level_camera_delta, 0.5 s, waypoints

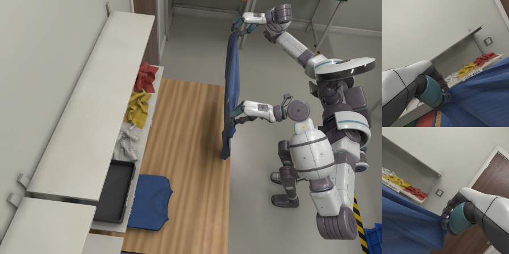R 308 937 1305, -50 86 5, -86 -51 9, 0, tips 21 51 151, 31 69 154, 6 67 153. L 248 939 715, -50 87 5, 86 50 -8, 1, tips 26 -49 152, 29 -71 155, 6 -68 154. Base. Camera 2194, 5 81 58, 100 -7 0

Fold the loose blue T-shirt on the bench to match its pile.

R459536506499500496500t502518493i499486494m501494497 L459536505500500497499t499480492i500517493m500505497 B500500500
